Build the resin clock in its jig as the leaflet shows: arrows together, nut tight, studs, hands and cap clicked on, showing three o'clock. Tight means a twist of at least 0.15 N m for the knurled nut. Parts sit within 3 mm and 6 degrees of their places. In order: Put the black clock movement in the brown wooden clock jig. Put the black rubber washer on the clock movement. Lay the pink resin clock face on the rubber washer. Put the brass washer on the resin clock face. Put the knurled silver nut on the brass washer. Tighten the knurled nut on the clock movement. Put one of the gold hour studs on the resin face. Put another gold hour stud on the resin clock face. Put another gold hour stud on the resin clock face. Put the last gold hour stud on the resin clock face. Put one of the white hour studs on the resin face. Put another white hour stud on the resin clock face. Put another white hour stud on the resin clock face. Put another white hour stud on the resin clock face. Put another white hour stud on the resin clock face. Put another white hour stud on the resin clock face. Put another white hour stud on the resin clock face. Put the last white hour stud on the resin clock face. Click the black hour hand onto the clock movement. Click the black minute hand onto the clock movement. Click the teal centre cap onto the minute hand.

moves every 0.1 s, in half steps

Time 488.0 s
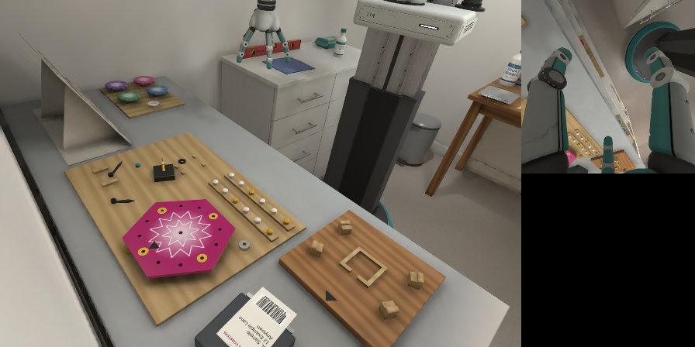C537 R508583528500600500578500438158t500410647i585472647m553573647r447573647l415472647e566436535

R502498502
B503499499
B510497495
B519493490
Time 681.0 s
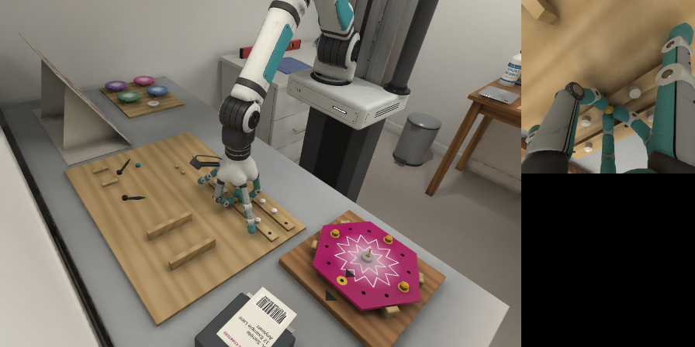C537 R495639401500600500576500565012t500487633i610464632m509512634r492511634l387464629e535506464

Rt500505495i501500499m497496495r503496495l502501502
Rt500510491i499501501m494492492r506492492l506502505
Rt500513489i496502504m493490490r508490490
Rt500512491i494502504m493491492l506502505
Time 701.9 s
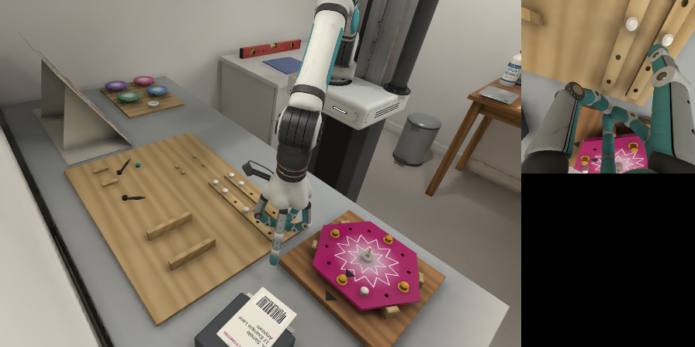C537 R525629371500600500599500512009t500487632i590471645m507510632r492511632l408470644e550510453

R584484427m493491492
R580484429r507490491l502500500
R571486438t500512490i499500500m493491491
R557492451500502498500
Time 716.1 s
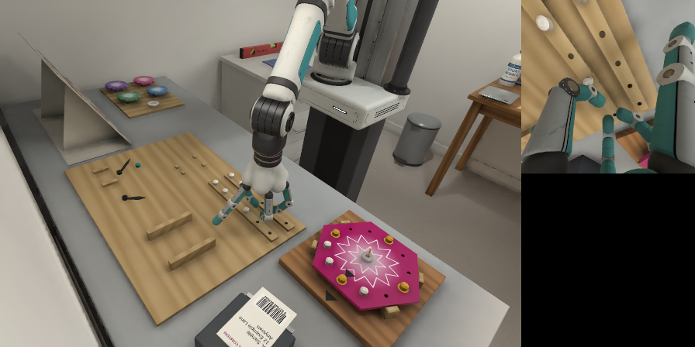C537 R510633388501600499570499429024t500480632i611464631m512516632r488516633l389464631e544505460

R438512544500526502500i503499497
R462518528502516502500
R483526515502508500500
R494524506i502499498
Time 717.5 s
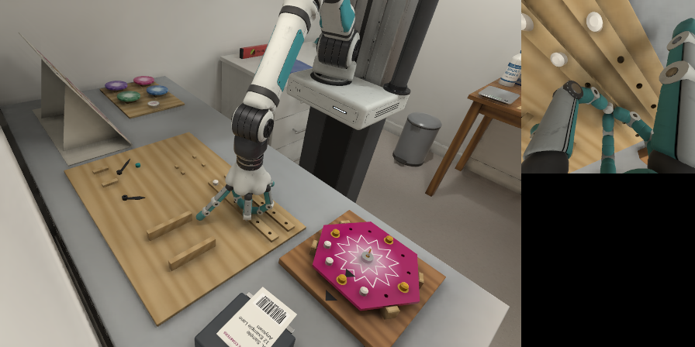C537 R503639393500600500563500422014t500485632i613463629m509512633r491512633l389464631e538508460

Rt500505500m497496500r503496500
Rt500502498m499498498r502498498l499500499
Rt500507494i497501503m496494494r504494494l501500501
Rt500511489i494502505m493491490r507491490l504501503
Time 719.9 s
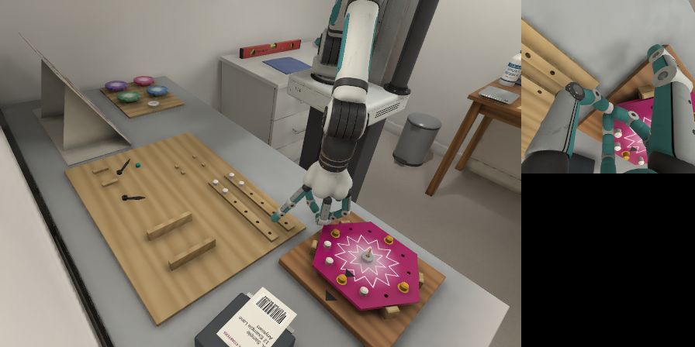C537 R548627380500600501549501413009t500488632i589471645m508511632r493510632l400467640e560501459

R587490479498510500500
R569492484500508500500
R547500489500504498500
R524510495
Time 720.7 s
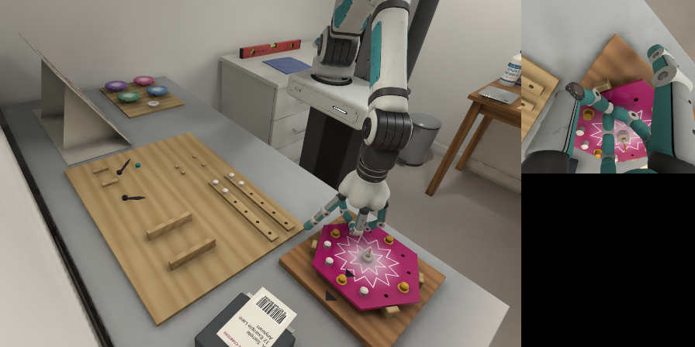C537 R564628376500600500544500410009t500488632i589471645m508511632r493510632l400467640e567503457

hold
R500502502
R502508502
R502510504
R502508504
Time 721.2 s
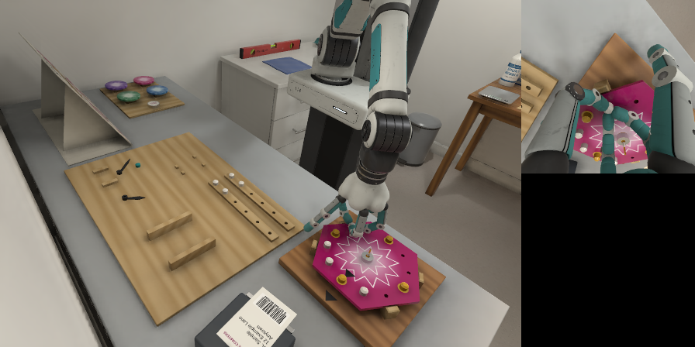C537 R564630376500600500544500410009t500488632i589471645m508511632r493510632l400467640e567504456

R500504502
hold
hold
hold
R500502504t500514489m491489490r508488490
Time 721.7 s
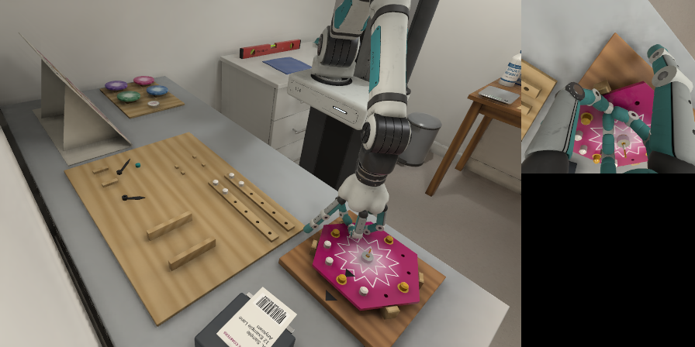C537 R564631376500600500544500410009t500488632i589471645m508511632r493510632l400467640e567504455

R500508504t500514488m490489489r508488489
R500512502
R500516502
R500518504
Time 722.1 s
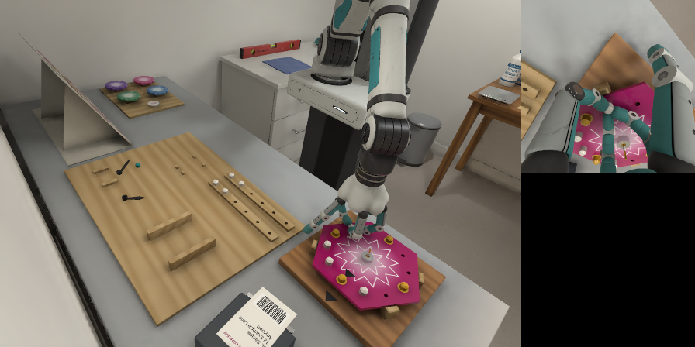C537 R564631376500600500544500410010t500488631i589471645m508511632r493510632l400467640e567504455

R500514502
R500506502m491488490
R500500504
R500494504
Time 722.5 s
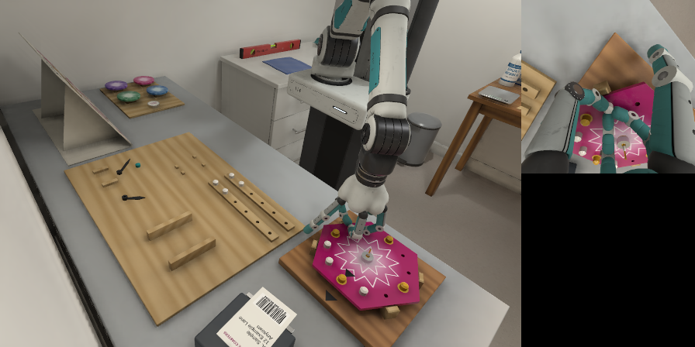C537 R565631376500600500544500410009t500487632i589471645m508510632r493510632l400467640e567504455

R498490504
hold
R500492502
hold
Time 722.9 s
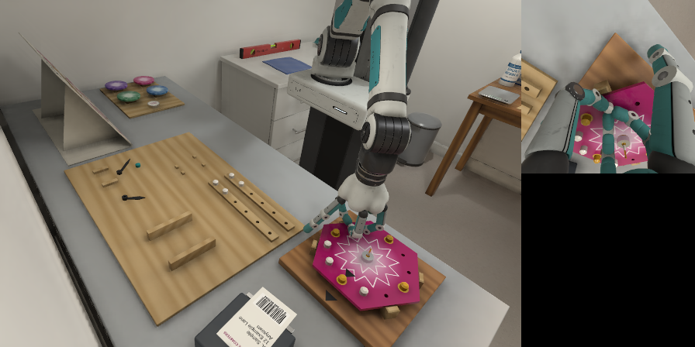C537 R564631376500600500544500410009t500488632i589471645m508510633r493510633l400467640e567504456

hold
R500500502t500511491m493491491r507490491
R500502504t500504497m497497497r502497497
R500502504t500499500m500501500r500501500
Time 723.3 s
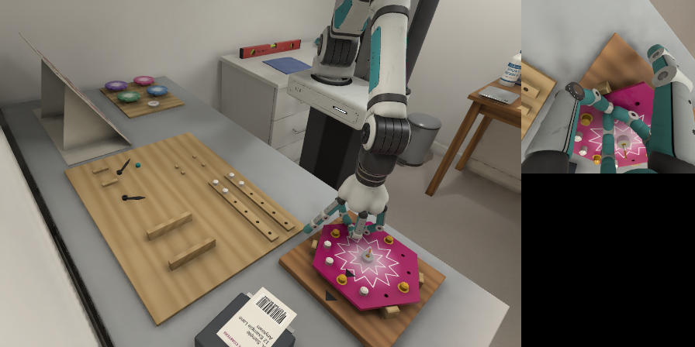C537 R564631376500600500544500410011t500487632i589471645m508511633r492511633l400467640e567504455

hold
Rt500499500m501501500r499501500
Rt500499500
R500496502t500497500m502502500r498502500
R500492502t500493500i508498496m504505500r496505500l496499497
R500482502t500495500i515495491l492498493
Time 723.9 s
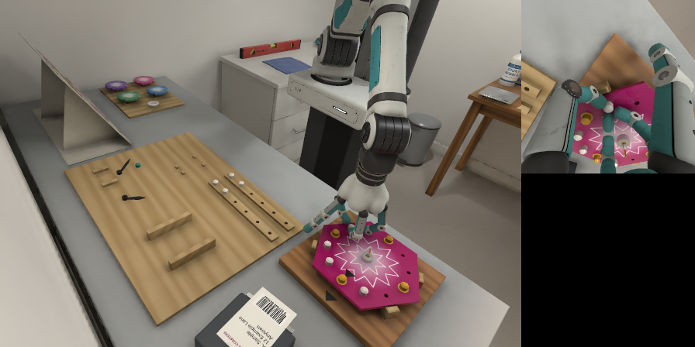C537 R564630376500600500544500410021t500481632i593470643m511515633r489515633l399467639e567504456

R496474504500502500500i516495490m502503500r498503500
R483474511500506500500i514495490m500501500l494498495
R463480518500510500500i509497493l494498495
R440492530500514500500i506498495l495498496
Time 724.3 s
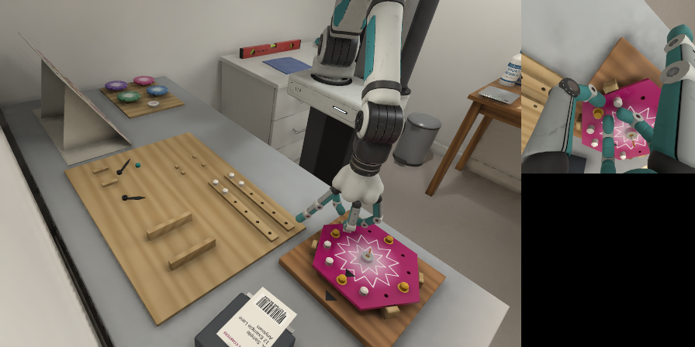C537 R559626378500600500539500408024t500480632i610464632m512517633r488517633l395466636e565501459

R418502537500520500500i504499497
R406508543500524500500r500499500l496499497
R404510546500524500500l496499496
R402508546500524502500
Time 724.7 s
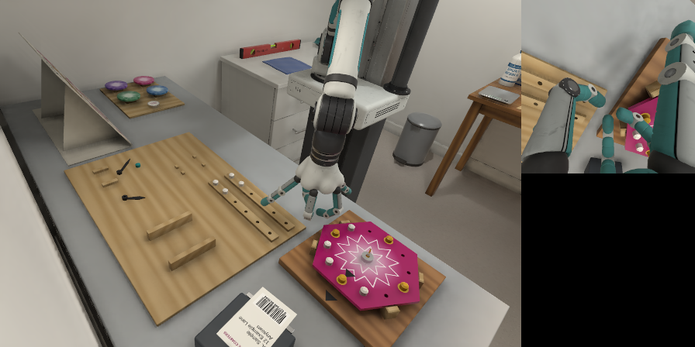C537 R539628387501600500523500403024t500480632i612464630m512517633r488516633l392465633e557499462

R402508546500524502500l496499496
R402508546500524502500l496499496
R403510548500524500500i501499498l496499497
R402508546500526500500
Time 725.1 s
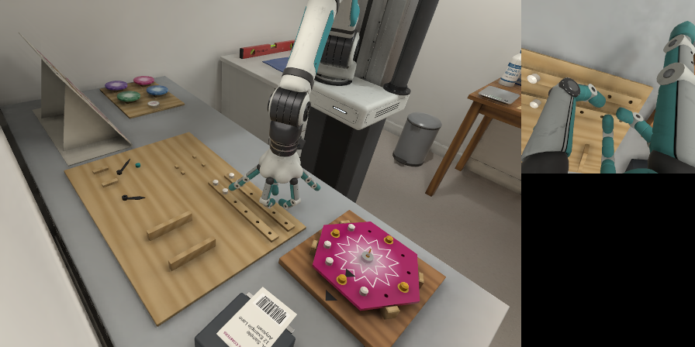C537 R518630396501600500505500400024t500480632i611464631m512517633r488516633l391465633e548498466

R402508546500526502500i502499498l496499496
R402508546500524502500i504499496l497499497
R404510546500524502500i504499496
R412508541500522500500
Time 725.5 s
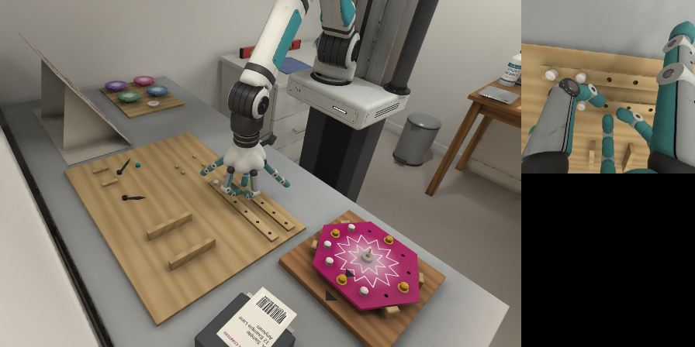C537 R498633406500600500487500401024t500480632i611464631m512517633r488516633l387464629e539500468

R424508534500518500500
R449516525500512502500
R475524513500508502500
R492524506
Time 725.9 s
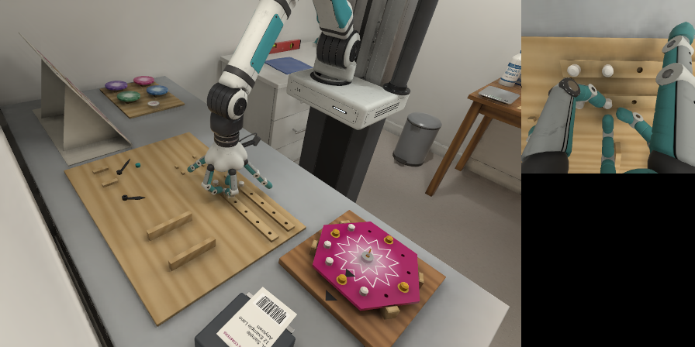C537 R488637410501600500479500402024t500480632i611464631m512517633r488516633l387464629e532503469

R498520504
R500510502
hold
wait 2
Rt500503500i502499498m498497500r502497500
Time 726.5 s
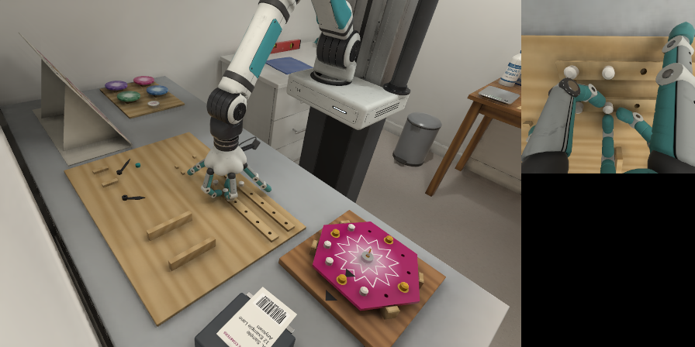C537 R488639410500600500479500402024t500480632i611464631m512517633r488516633l387464629e531504468

Rt500505500m497496500r503496500
Rm497496500r503496500
Rt500505500m497496500r503496500
Rt500505500m497496500r503496500
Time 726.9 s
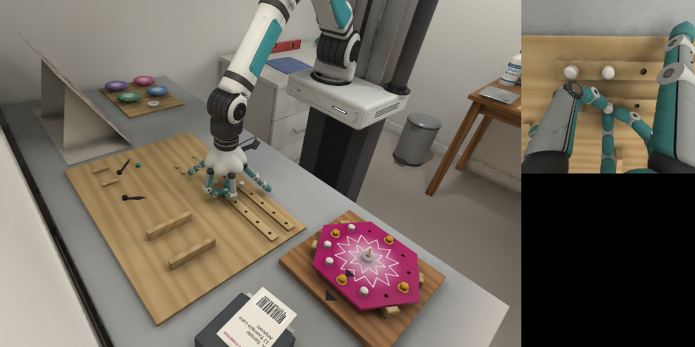C537 R488639410500600500479500402014t500485633i611464631m509512633r491512633l387464629e531504468

Rt500503500m497496499r502498499
Rt500502498m499498498r502498498
Rt500507494i499501501m496494494r505494494l504501504
Rt500512490i496502503m494491491r507490491l506502505
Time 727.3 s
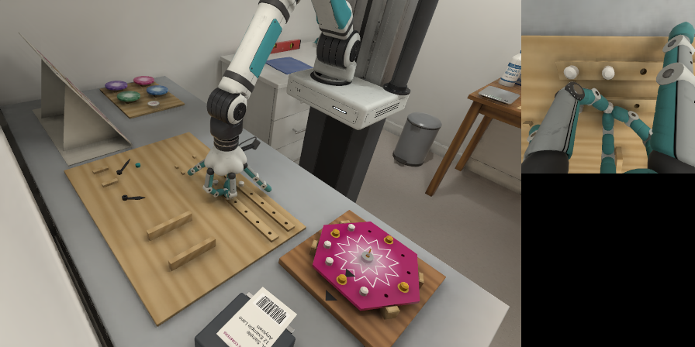C537 R488639410500600500479500402010t500487632i610464632m508511632r492510633l389464631e531504468

Rt500512490i494502505m493490491r508489490
Rt500512490i494502505l506502505
Ri496501503l506502505
Rl506502505
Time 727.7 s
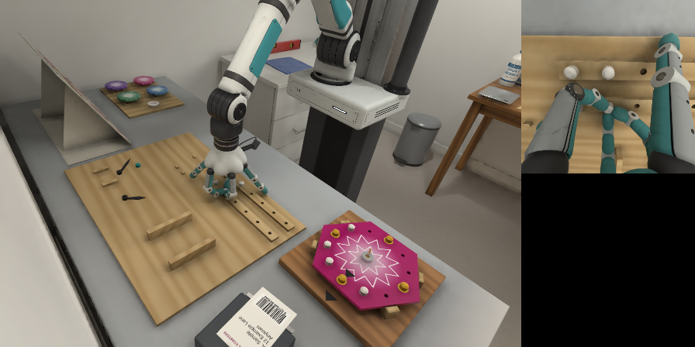C537 R488639410500600500479500402009t500487632i601467639m508510632r493510633l396467637e531504468

Rl506502504
Ri499500501l505501504
R500492504
R500480504l504501502
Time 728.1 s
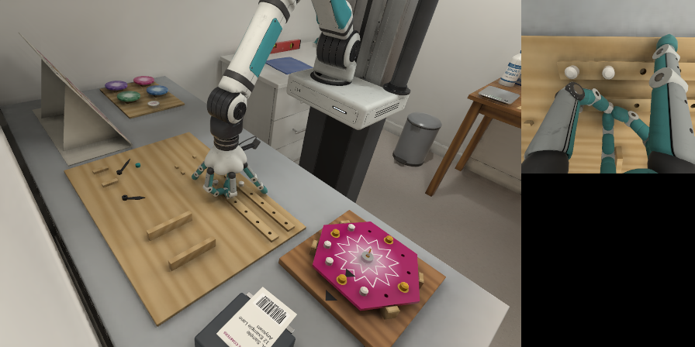C537 R488638410500600500479500402009t500487632i600467640m508510632r493510633l402468641e532504468

R506464500m492491491l501500501
R518448495l501500500
R543450485l501501501
R571468474l499500499
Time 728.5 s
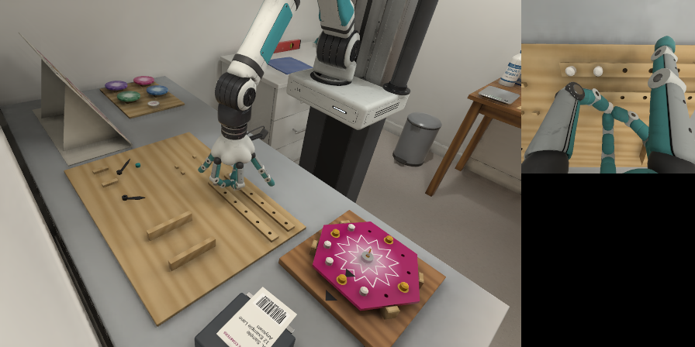C537 R494629407500600500479500402009t500487632i599468641m508511632r492510633l405469644e536499471

R592484465500502500500
R602490462
R606490462500502500500
R604490462500502498500
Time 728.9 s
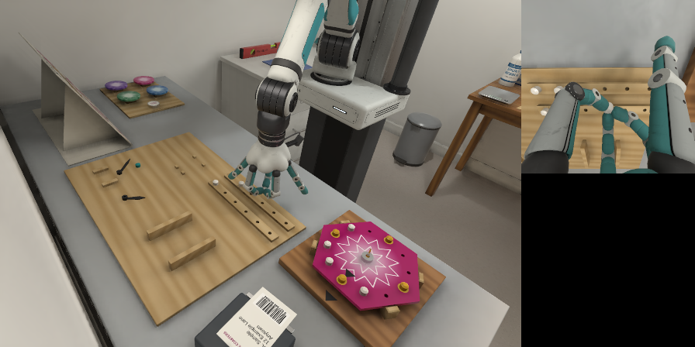C537 R516627399499600500477500403009t500488632i599468641m508511632r492510633l405469643e546497469

R604492460500502498500
R604492460
R606490460500502498500
R606490462
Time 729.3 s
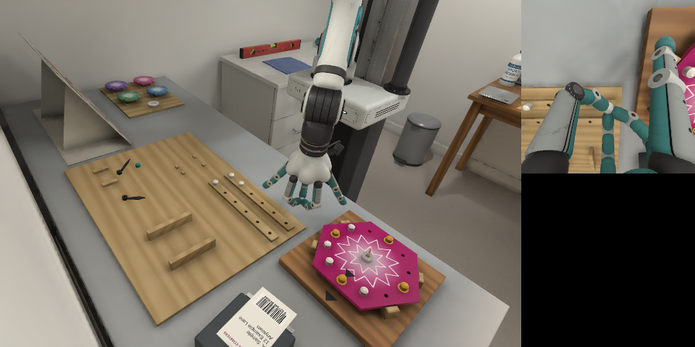C537 R539626389500600500476500403009t500488632i599468641m508511632r492510633l405469643e556497466

R606492462498502500500
R604492462498502500500
R604490462500502498500
R602490460500502498500
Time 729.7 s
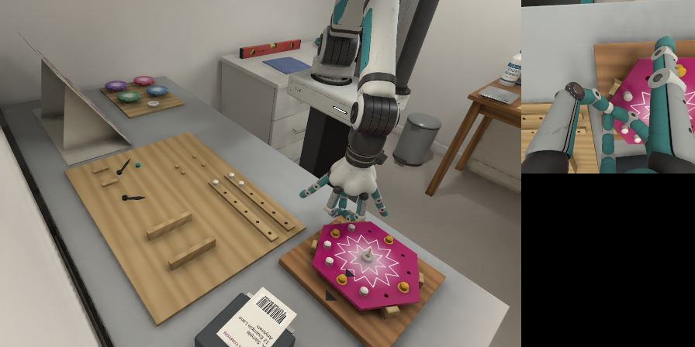C537 R561624381500600500474500403009t500488632i599468641m508511632r492510633l405469643e565498462

R592496465
R575502474
R549512485
R524520493
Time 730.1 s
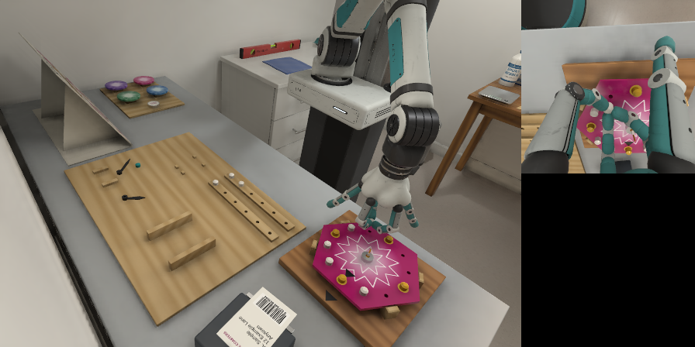C537 R575626375500600500474500403009t500488632i599468641m508511632r492510633l405469643e572502458

R506520500
R500510502
hold
hold
R500502502
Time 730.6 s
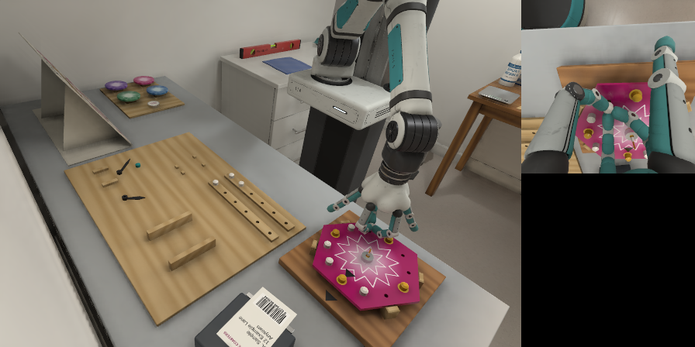C537 R575628375500600500474500403009t500488632i599468641m508511632r492510633l405469643e572503456

R502506502500502500500
R502508502
R500508502
hold
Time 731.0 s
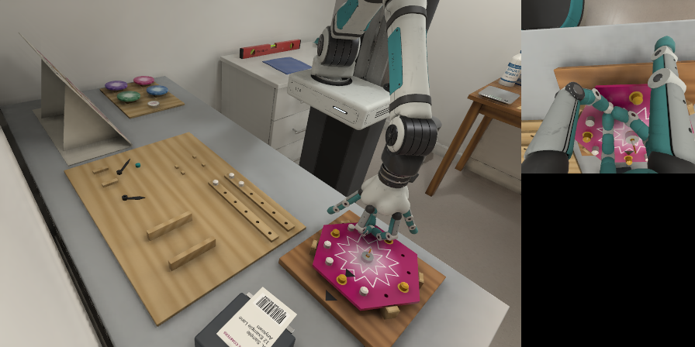C537 R576630375500600500473500404009t500488632i599468641m508511632r492510633l405469643e572504455

R500500504
hold
hold
R500502502t500514489i501500499m492490491r507488490
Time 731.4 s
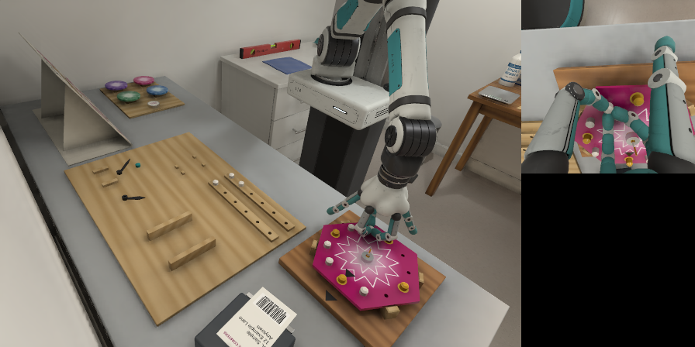C537 R576631375500600500473500404009t500488632i599468641m508511632r492510633l405469643e572504455

R500508500t500515488m491489490r508488489
R498512500r508487489
R498516500
hold
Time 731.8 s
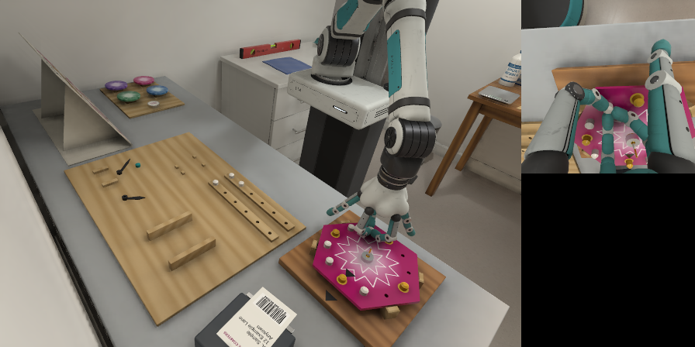C537 R576631375500600500473500404009t500487632i595469643m507511632r492510632l405469643e572505454

Rm492488489r509488488
R498506502
R500500502
R500494504
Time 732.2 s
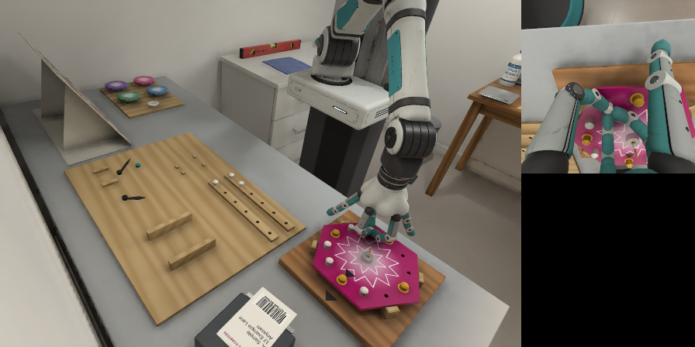C537 R576631375500600500473500404009t500488632i595469643m507511632r492510633l405469643e572505454

R500490504
R500490504
hold
hold
hold
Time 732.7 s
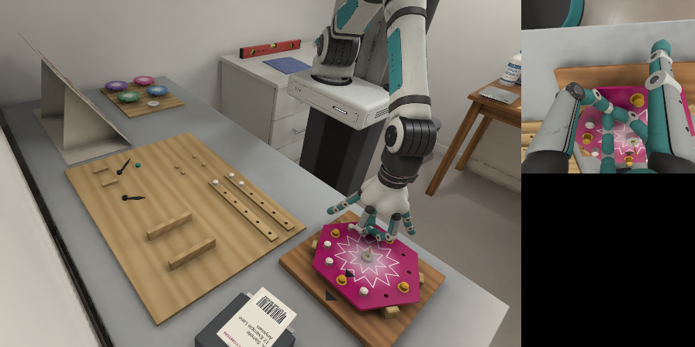C537 R576630375500600500473500404009t500488632i595469643m507511633r492510633l405469643e572504455

R500500502t500507494i502499499m495493494r505493494l498499499
R500502502t500499500i501500500m500499500r500499500l499500500
Rm500501500r500501500
Rm501501500r499501500
R500500504t500500499m501501499r500501499
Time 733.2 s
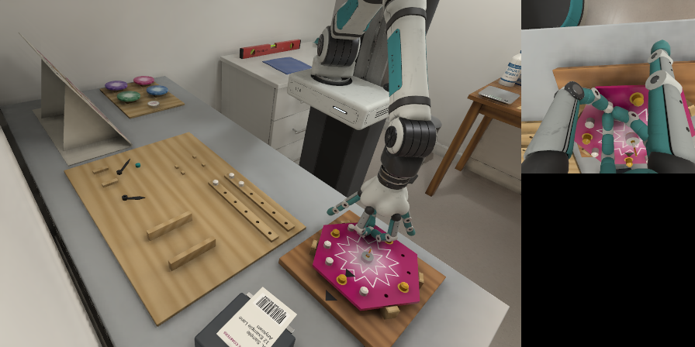C537 R576631375500600500473500404012t500486633i594469644m508512633r491511633l406470644e572505455

Rt500499499i502499499m501501499r499501499l498499499
R500496502t500495500i505498497m503504500r497504500l495498496
R500490502t500492500i510497493m504505500r496506500l490497493
R500480502t500495500i513496490m503503500r498504500l486495490
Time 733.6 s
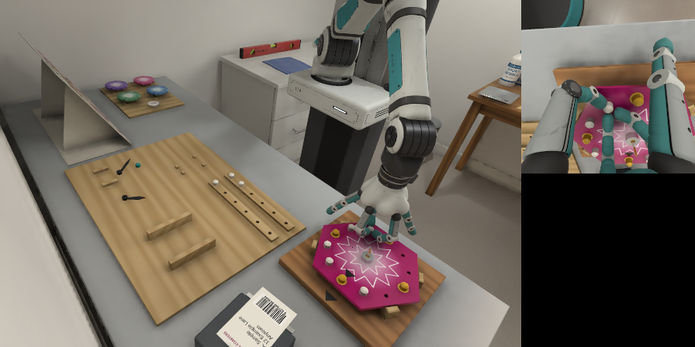C537 R576630375500600500473500404021t500482632i598468641m511515632r489515633l402468641e572504455

R496472504t500498500m501501500l487496490
R485466513500502500500i506498495
R467466522500508500500i504499497r500499500
R442482535500514500500i504499497l497499497
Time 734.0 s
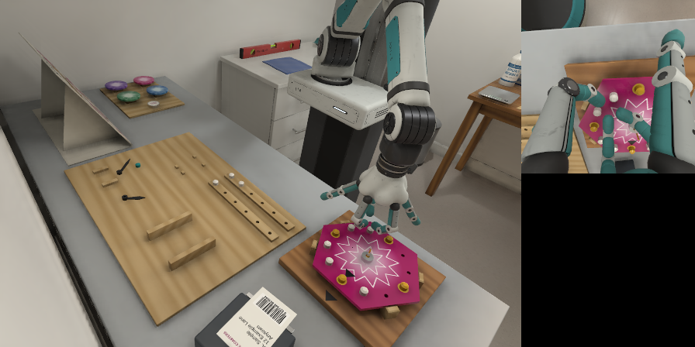C537 R572624377500600500471500404024t500480632i605466636m512516632r488517633l390464632e570501459

R421500547500518500500
R407510555500520500500i504499496l498499497
R403512558500522500500i504499496l497499497
R403512558500522500500
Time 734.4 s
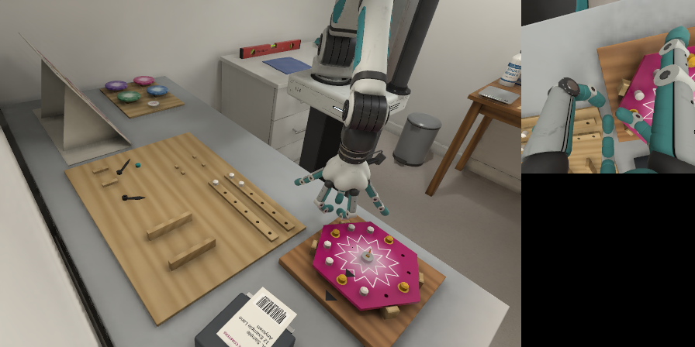C537 R554626387501600500457500410024t500480632i608465634m512516632r488516633l390464632e563496465

R403512558500522502500
R401512558500522502500
R401512558500522502500l497499497
R401512558500522500500
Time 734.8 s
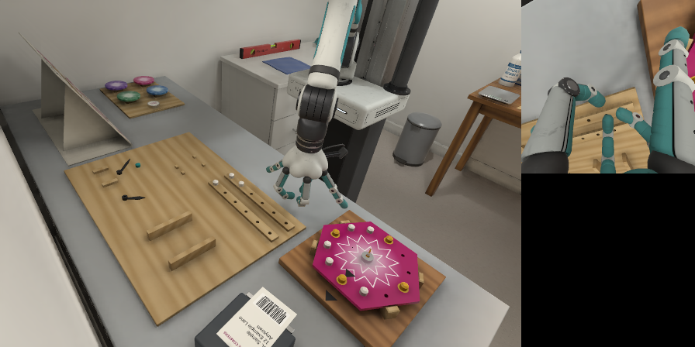C537 R532629399500600500443500418024t500480632i608466634m512516632r488516633l389464631e554494469

R403512558500522500500
R403512558500522502500
R403512558500520502500
R409510555500520502500
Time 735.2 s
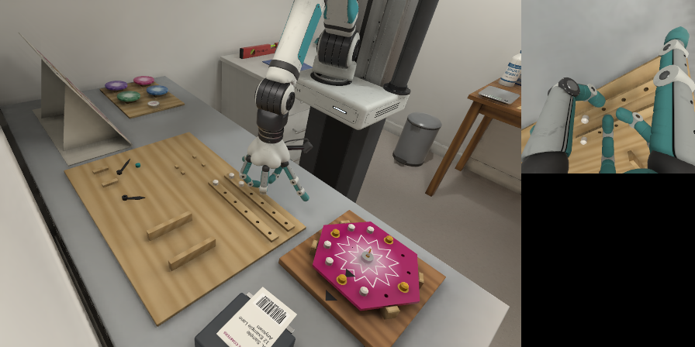C537 R512632411501600499431500428024t500480632i608466634m512516632r488516633l389464631e545495473

R419512549500518502500
R444518533502512502500
R469526520502508500500
R488526509
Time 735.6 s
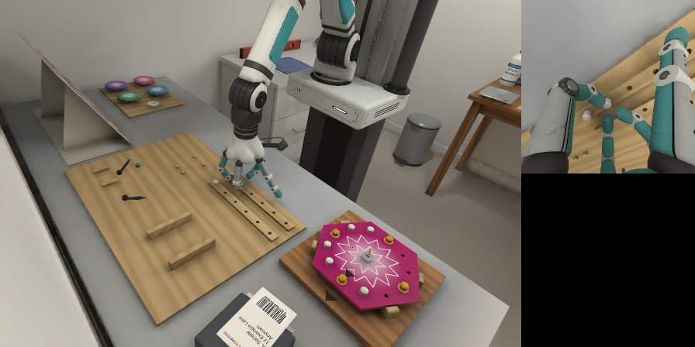C537 R499636419501600500424501435024t500480632i608466634m512516632r488516633l389464630e538497474

R496520504
R500510502
hold
hold
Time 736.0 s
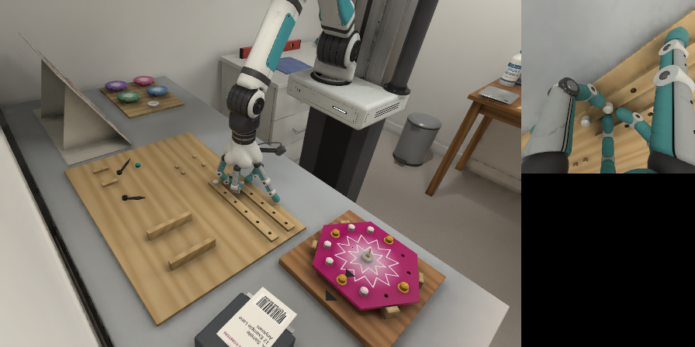C537 R498639419500600500423501436024t500480632i608466634m512516632r488516633l389464630e536498472

hold
Rt500503500i505498495m498497500r502497500l499499499
Rt500505500m497496500r503496500
Rm497496500r503496500
Rt500504500m497496500r503496500l499500499
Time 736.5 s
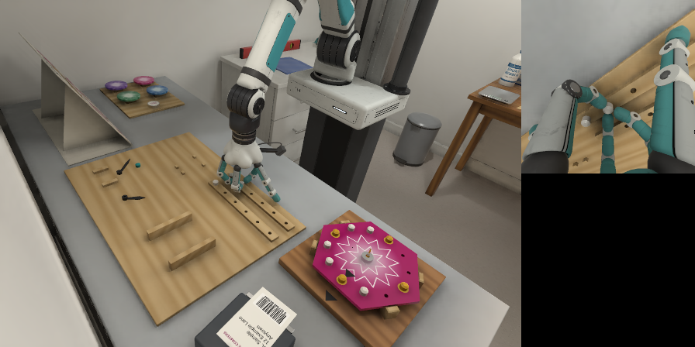C537 R498639419500600500423501436016t500484632i608465633m509513633r491513633l388463630e536498472

Rt500504501m497496500r503496500
Rt500504501m497496500r503496500
Rt500502498m499498498r502498498
Rt500506493i502499498m496495494r504494493l501500501
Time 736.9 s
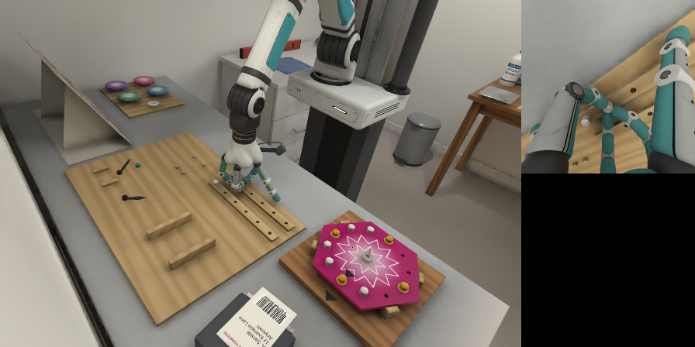C537 R498639419500600500423501436011t500486634i608465633m508511634r492510634l389464631e536498472

Rt500511489i499500501m493491490r507491489l504501503
Rt500512490i496501503m493491491r507491491l507502505
Ri495502504l506502505
Ri495502504l506502505
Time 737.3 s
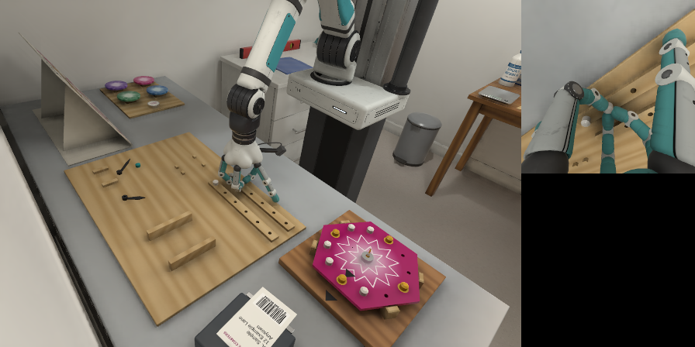C537 R498639419500600500423501436009t500487631i605466636m508510632r493510632l395466636e536498472

Ri494502504l506502504
Rl506502504
hold
R500492502i495501503l506502503
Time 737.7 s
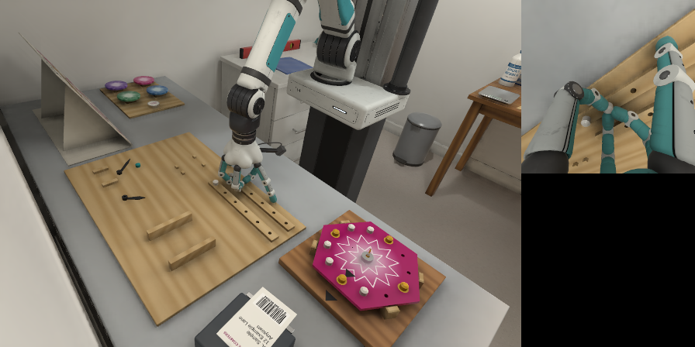C537 R498639419500600500423501436009t500487631i599468640m508510632r493510632l401468640e536498472

R500480502
R504462502i495501503l505502503
R510444497l505502503
R527442484498502500500
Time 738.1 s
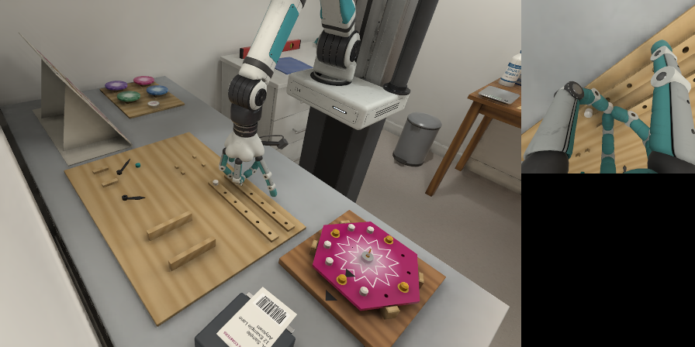C537 R499632418500600500423500436009t500487631i594469643m508510632r493510632l408470644e539495476

R552456467500504500500
R573472454500506500500
R585482445500506500500
R591486443500508500500
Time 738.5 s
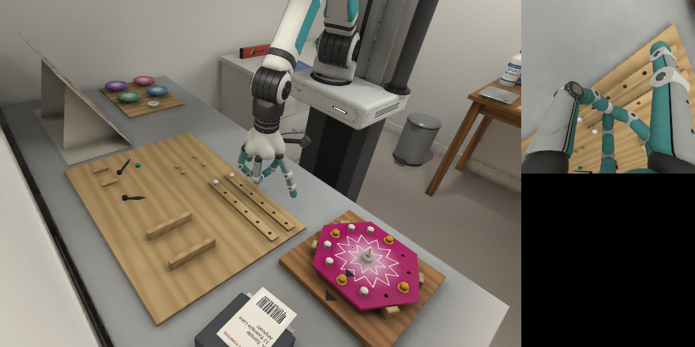C537 R513625409500600500421500439009t500487631i593469644m508510632r493510632l410471645e547492475

R593490443500508500500
R593490443500508498500
R591490441498508498500
R591490441498508498500
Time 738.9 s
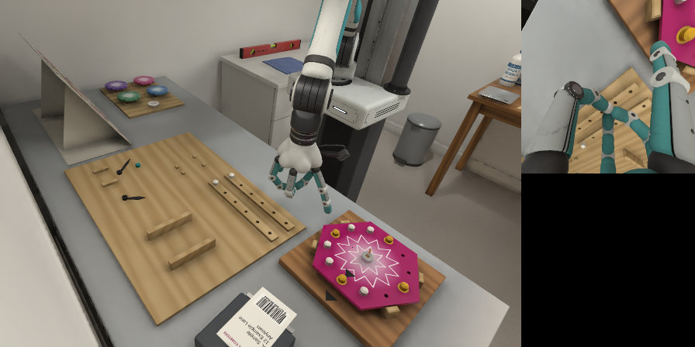C537 R533623396500600500417500444009t500487631i593469644m508510632r493510632l410471645e555494470

R593490443500506500500
R593488443500506500500
R593490443498508498500
R591490441498508498500
